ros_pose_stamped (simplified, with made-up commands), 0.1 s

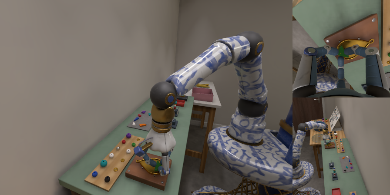R 442 354 40, 1 0 -100, 48 -88 0, 17, tips 0 -16 132, 15 8 133, -14 7 132. Base. Camera 397 710 405, 24 -92 -32, -97 -25 1
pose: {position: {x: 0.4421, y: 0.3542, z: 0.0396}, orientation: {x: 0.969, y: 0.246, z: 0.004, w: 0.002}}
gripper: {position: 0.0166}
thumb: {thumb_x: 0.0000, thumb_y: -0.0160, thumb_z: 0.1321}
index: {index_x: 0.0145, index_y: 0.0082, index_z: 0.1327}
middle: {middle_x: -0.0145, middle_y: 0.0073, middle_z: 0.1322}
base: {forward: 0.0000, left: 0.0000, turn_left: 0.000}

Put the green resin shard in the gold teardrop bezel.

pose: {position: {x: 0.4421, y: 0.3544, z: 0.0363}, orientation: {x: 0.969, y: 0.247, z: 0.004, w: 0.001}}
gripper: {position: 0.0014}
thumb: {thumb_x: 0.0000, thumb_y: -0.0144, thumb_z: 0.1311}
index: {index_x: 0.0115, index_y: 0.0062, index_z: 0.1315}
middle: {middle_x: -0.0107, middle_y: 0.0066, middle_z: 0.1301}
base: {forward: 0.0001, left: 0.0001, turn_left: 0.000}
